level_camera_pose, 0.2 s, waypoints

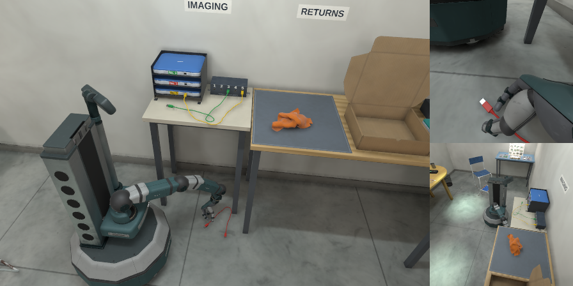R -12 1707 1241, 10 79 -60, -85 39 36, 19, tips 20 6 124, 20 41 116, 6 40 64. Base. Camera 1740, 1 64 77, 100 -2 0
R497927560510579440415539536019t500500500i500500500m500500500 B500500500

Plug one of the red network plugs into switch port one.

R494930558509579439415538536019t500499501i500499500m500501500
